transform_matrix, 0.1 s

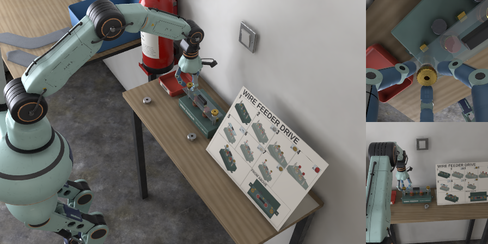R 594 3 123, 0 -1 -100, -91 -41 0, 33, tips 0 -25 147, 21 12 147, -21 12 146. Base. Camera -75 -1178 1361, 32 60 -73, 88 -47 1
matrix: 0.407 -0.913 0.002 0.594 -0.913 -0.407 -0.006 0.003 0.006 0.001 -1.000 0.123; gripper: 0.033; thumb: 0.000 -0.025 0.147; index: 0.021 0.012 0.147; middle: -0.021 0.012 0.146
base: 0.000 0.000 0.000

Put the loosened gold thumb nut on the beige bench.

matrix: 0.386 -0.923 0.004 0.594 -0.923 -0.386 -0.008 0.003 0.009 -0.001 -1.000 0.123; thumb: 0.000 -0.025 0.146; middle: -0.022 0.012 0.146
